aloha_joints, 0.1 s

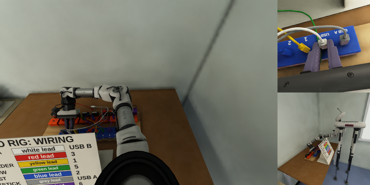R joints -6 80 -100 69 -52 91 -109, 549 402 866, -71 0 -70, 0 100 0, 15. Torso joints 690. Base. Camera 250 -3 1482, 69 -3 -72, -4 -100 0
[-0.097, 1.403, -1.741, 1.207, -0.907, 1.584, -1.895, 0.13, 0.690, 0.000, 0.000, 0.000]

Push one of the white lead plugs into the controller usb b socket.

[-0.097, 1.404, -1.740, 1.206, -0.906, 1.585, -1.896, 0.27, 0.690, 0.000, 0.000, 0.000]
